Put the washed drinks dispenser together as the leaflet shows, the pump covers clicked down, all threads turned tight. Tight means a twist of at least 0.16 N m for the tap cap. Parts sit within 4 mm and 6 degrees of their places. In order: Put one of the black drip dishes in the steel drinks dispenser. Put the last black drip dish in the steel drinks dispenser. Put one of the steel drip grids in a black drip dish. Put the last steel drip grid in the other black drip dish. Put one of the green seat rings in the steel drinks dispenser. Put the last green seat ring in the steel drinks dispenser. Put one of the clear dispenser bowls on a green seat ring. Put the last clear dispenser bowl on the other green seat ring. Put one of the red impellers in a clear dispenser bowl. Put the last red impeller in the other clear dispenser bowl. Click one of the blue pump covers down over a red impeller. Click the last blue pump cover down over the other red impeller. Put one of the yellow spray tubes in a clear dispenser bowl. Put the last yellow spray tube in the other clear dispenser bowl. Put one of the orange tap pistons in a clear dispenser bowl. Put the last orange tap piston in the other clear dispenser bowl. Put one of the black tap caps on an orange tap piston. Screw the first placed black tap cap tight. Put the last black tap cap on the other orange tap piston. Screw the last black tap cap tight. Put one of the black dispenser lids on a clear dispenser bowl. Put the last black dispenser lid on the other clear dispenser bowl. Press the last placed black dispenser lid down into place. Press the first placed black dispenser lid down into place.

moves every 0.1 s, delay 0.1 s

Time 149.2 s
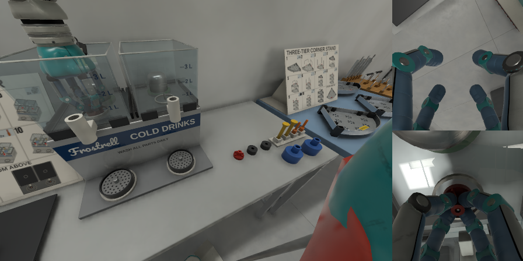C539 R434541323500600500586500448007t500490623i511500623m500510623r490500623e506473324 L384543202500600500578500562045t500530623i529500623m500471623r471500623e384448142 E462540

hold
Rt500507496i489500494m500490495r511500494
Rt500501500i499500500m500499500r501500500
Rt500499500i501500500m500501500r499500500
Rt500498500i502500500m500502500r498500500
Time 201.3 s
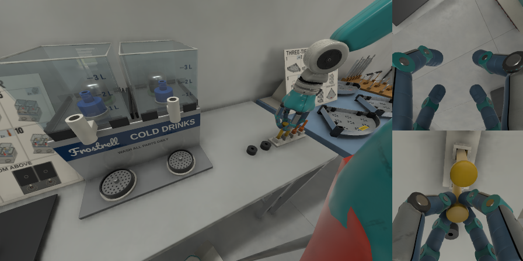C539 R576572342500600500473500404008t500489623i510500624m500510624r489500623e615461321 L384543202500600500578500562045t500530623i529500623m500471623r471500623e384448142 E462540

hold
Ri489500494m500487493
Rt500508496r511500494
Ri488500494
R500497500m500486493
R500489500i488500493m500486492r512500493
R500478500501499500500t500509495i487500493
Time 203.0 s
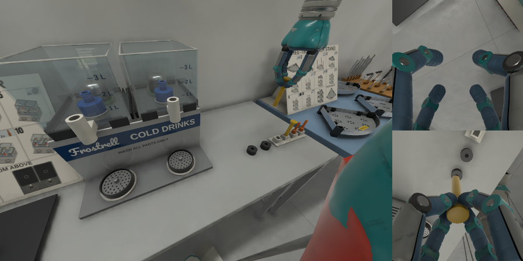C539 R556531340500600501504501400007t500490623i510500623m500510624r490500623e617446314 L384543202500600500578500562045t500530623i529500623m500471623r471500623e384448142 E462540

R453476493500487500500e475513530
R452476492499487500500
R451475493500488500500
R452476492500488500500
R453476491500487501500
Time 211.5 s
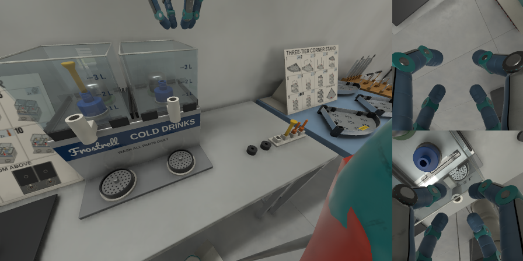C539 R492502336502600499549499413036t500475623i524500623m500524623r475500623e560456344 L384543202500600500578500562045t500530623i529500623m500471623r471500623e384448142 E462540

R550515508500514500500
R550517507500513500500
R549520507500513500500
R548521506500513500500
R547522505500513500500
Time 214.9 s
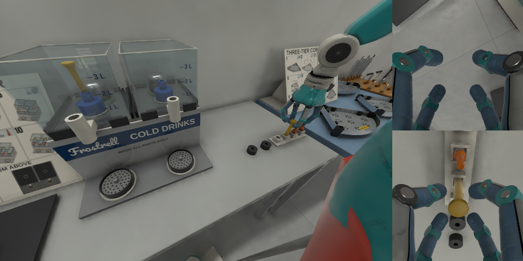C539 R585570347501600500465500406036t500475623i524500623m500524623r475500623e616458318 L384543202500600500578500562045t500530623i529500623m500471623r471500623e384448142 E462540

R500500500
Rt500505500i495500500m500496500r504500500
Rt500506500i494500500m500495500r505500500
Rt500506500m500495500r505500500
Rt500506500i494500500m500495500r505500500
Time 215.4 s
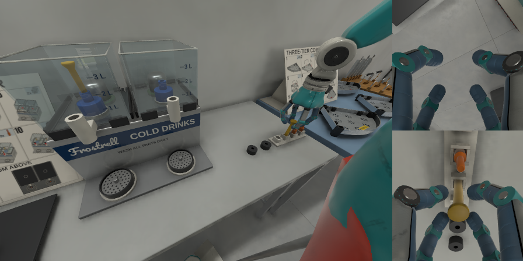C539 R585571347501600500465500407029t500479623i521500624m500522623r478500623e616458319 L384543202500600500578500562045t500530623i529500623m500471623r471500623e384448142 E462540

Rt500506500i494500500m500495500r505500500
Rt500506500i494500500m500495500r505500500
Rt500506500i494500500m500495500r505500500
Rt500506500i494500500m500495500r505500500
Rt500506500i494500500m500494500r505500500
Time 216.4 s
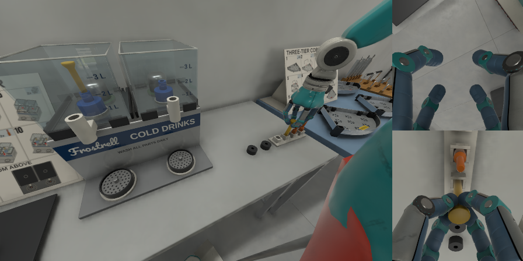C539 R585571347501600500464500407008t500492624i510500624m500513624r489500623e616458319 L384543202500600500578500562045t500530623i529500623m500471623r471500623e384448142 E462540

hold
Rr514500492
Rt500510494m500483491
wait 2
R500488500
R500476500500499500500
R498464500500496500500
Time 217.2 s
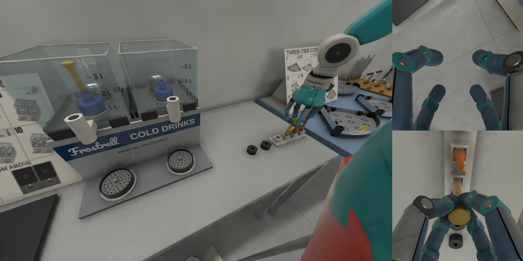C539 R585568347501600500465500406007t500493623i509500624m500513624r489500623e617457318 L384543202500600500578500562045t500530623i529500623m500471623r471500623e384448142 E462540

R494456499500492500500
R487451499500488500500
R481449500500484500500
R474451500500483500500
R468456500500483500500
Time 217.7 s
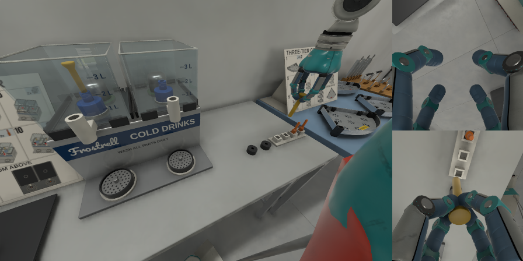C539 R579544347501600501485501401007t500493623i509500624m500513624r489500623e619444309 L384543202500600500578500562045t500530623i529500623m500471623r471500623e384448142 E462540

R463460500500483500500
R460462500499483500500
R457465499499483501500
R456467499500484501500
R455468499500484500500
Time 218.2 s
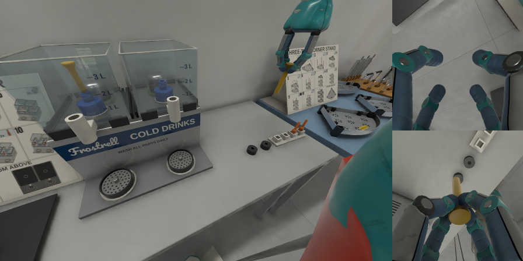C539 R557523346500600500516500401007t500493623i509500624m500513624r490500623e617444311 L384543202500600500578500562045t500530623i529500623m500471623r471500623e384448142 E462540

R454468499500483500500e477513530
R454469499500483500500
R454469499500483500500
R454470497500484500500t500509495i484501490m500483490r514501492
R453470497500483500500i484501490r513501492
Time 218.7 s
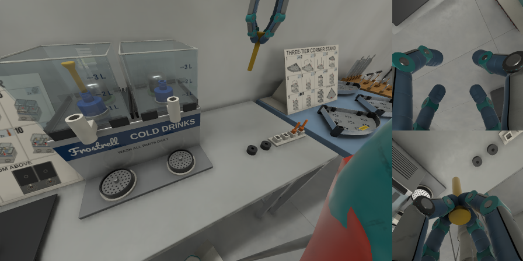C539 R533507346500600500546500411007t500493623i509500624m500513624r490500623e605451327 L384543202500600500578500562045t500530623i529500623m500471623r471500623e384448142 E462540

R453471496500483500500i484501490r513501492
R452472495500483500500i484501491r513501493
R451476495500484501500i484502491r514502493
R449480496500483501500i484502491r514502493e448498515
R447488497501483500500i484502490r514502492e446498511
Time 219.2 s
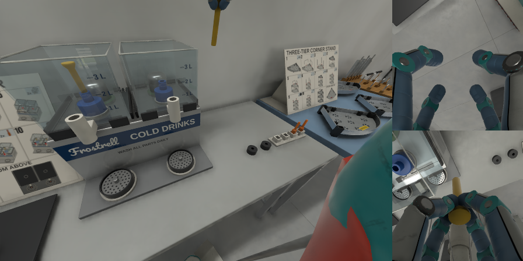C539 R504492343500600500574500432007t500493623i509500624m500513623r489500623e575453341 L384543202500600500578500562045t500530623i529500623m500471623r471500623e384448142 E462540

R447496497501484500500i484502490r514502492
R448507497500487500500i484502490r514502492
R452514498500491501500i484502490r514502492
R463517499i484502491r514502492
R476518499i484502491r514502492
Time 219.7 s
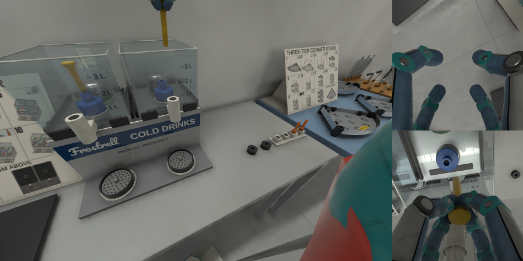C539 R479495342500600500586500449007t500493623i509500623m500513623r489500623e552455343 L384543202500600500578500562045t500530623i529500623m500471623r471500623e384448142 E462540

R489524499501500500500i484502491r514502492
R497531499i484502490r514502492
R500530500i484502490r514502492
R501523500i484502490r513502492
R501512499i484502491m500482490r514502492
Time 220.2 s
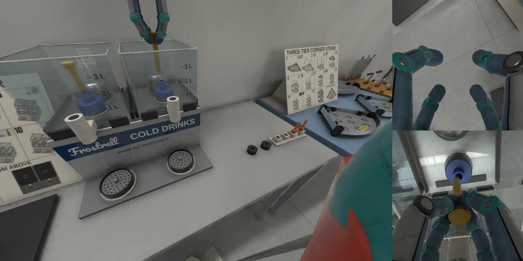C539 R474510342500600501586500449007t500493623i509500623m500513623r489500623e546463344 L384543202500600500578500562045t500530623i529500623m500471623r471500623e384448142 E462540

Ri484502491r514502492
Ri484502490r514502492
Ri484502490r513502492
Ri484502490r513502492
Ri484502491r513502493
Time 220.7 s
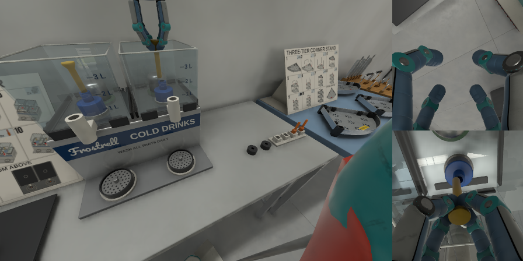C539 R474512342500600501586500449007t500493623i509500623m500513623r489500622e547465344 L384543202500600500578500562045t500530623i529500623m500471623r471500623e384448142 E462540

Ri484502491r514502493
R501498499i484502491r514502493
Ri484502490r514502492
Ri484502490r514502492
Ri484502490r514502492
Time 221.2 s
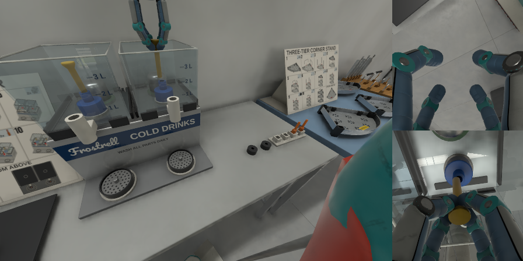C539 R475512342500600501586500449007t500493623i509500623m500513623r489500623e547465344 L384543202500600500578500562045t500530623i529500623m500471623r471500623e384448142 E462540

Ri484502490r513502492
R500500499499500499500i484502490r513502492
R500501499499500498500i484503490r513503492
R501502499499500497500i484503491r513503493
R501502499499500496500i484503491r513503493
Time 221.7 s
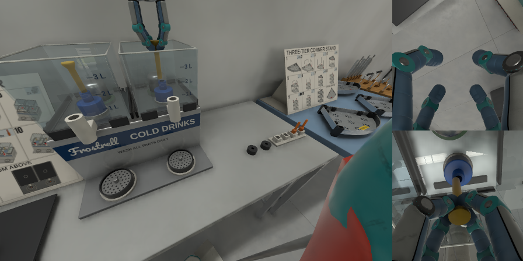C539 R475512342503600499586497449007t500493623i509500623m500513623r489500622e546465344 L384543202500600500578500562045t500530623i529500623m500471623r471500623e384448142 E462540

R500502499i484503491r513503493
Ri484503490r513503493
Ri484503490r513503493
Ri484503491r513503493
Ri484503491r513503493
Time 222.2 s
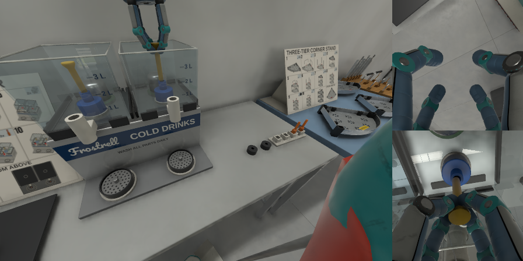C539 R474513342505600499586495449007t500493623i509500623m500513623r489500622e544465344 L384543202500600500578500562045t500530623i529500623m500471623r471500623e384448142 E462540

R501498500500500499500i484503491r513503493
Ri484503490r513503492
R501499500501500499500i484503490r513503492
Ri484503490r513503493
Ri484503490r513503493
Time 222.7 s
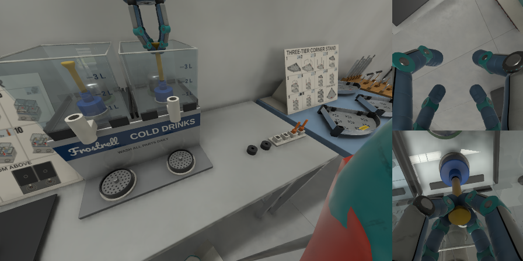C539 R475513342507600499586494449007t500493623i509500623m500513623r489500622e544465343 L384543202500600500578500562045t500530623i529500623m500471623r471500623e384448142 E462540

Ri484503490r513503493
Rt500508495i484503490r513503493
R500499499i484503490r513503493
R500501499i484503490m500482489r513503493e501499500
R500503499i484503491r513503493e501500500
R501504500i484503491r513503493e499500500
R501505499i484503491r513503493
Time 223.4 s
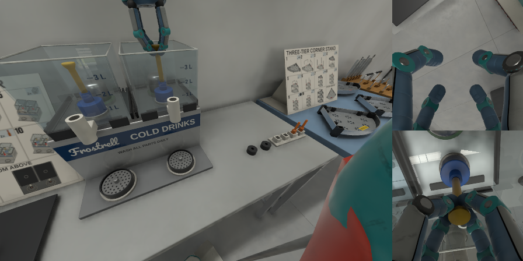C539 R475514342506600500586494449007t500492623i509500623m500512623r489500622e544465343 L384543202500600500578500562045t500530623i529500623m500471623r471500623e384448142 E462540

R500504499i484503490r513503493
R500504499i484503490r513503493
R501504500i484503490r513503493
R501503500t500508496i484503491r513503493
R501503500i484503491r513503493
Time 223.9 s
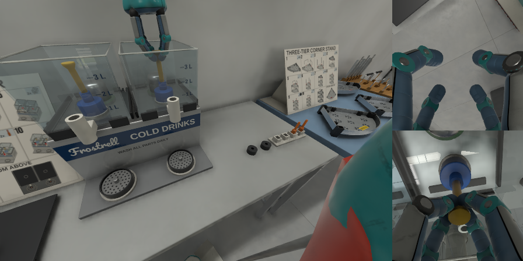C539 R475518342507600500586494449007t500492623i509500623m500512623r489500622e544466344 L384543202500600500578500562045t500530623i529500623m500471623r471500623e384448142 E462540

R500504499i484503490r513503493
R500504499i484503490r513503493
R500503499i484503490r513503493
Ri484503490r513503493
Ri484503490r513503493
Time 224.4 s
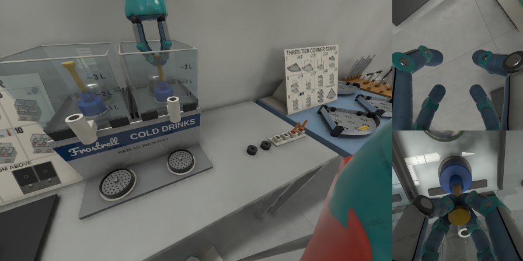C539 R475520342507600500586494449007t500492623i509500623m500512623r489500622e544467344 L384543202500600500578500562045t500530623i529500623m500471623r471500623e384448142 E462540

Ri484503490r513503493
Ri484503490r513503493
R501501499i484503491r513503494
R501503499i484503491r513503494
R501504500i484503491r513503493
R500499500i484503491r513503493
Ri484503491r513503493
Ri484503490r513503493
